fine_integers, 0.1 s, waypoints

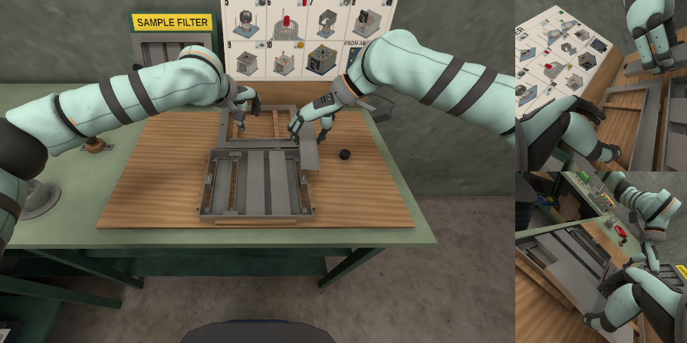R 544 -116 84, 0 0 -100, 8 100 0, 34, tips 13 15 104, 17 61 105, 3 61 105. L 620 21 83, 11 -9 -99, -83 54 -14, 46, tips 13 -10 105, 18 -68 106, 3 -69 106. Base. Head 0 40. Camera 189 -1 424, 61 0 -79, 0 -100 0
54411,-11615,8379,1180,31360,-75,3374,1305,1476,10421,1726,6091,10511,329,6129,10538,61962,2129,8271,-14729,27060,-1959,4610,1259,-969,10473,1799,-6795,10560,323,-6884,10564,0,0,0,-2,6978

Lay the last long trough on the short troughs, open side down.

50780,-3424,8433,575,31387,22,1947,1401,3174,10047,1692,4948,10241,409,5415,10336,67881,4922,8185,-19300,23162,-2289,4613,1277,-952,10475,1797,-6813,10561,323,-6814,10563,34,13,-4,-15,6942
